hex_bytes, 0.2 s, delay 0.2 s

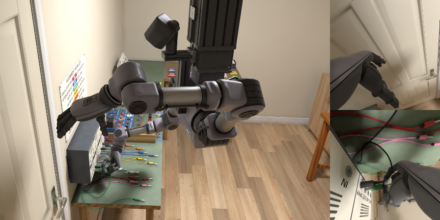R -303 1169 1450, -57 8 -82, 41 89 -20, 0, tips 14 39 108, 22 54 109, 5 44 66, -12 42 59, -27 39 54. L -208 483 780, -17 98 14, 98 16 8, 96, tips 15 12 123, 26 -105 124, 5 -106 125, -16 -106 122, -40 -102 103. Base. Camera 2103, 2 47 88, 100 -4 0

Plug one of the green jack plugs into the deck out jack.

800800800800800800FFF8098137FA80D7ED7FA800800800800800800800800800800800800800800800000800800800800800800800800800800800800800800800800800800
